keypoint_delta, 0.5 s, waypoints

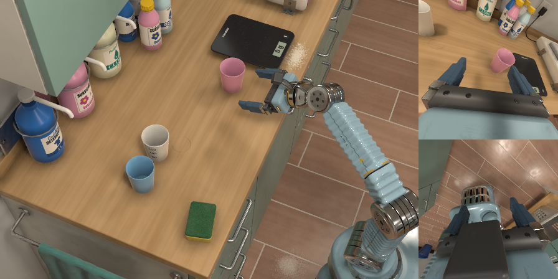R 690 1395 1231, 0 100 0, 93 0 36, 94. L 108 1281 1041, -74 45 49, 45 -20 87, 94. Camera 2303, -1 82 57, 100 1 0

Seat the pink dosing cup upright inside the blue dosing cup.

R500500500 L481510550545501521490456555
